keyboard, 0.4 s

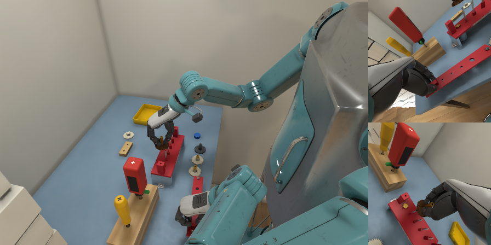R -75 514 527, 0 100 0, -99 0 -10, 7, tips 16 35 124, 23 57 124, 6 56 125. L 26 594 294, 0 100 0, 100 0 -8, 7, tips 15 -36 124, 24 -58 126, 6 -59 125. Base. Camera 657, 0 63 77, 100 0 0

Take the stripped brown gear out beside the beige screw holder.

R> a65 f6 w51 x7 thumb -1 1 0 L> x7
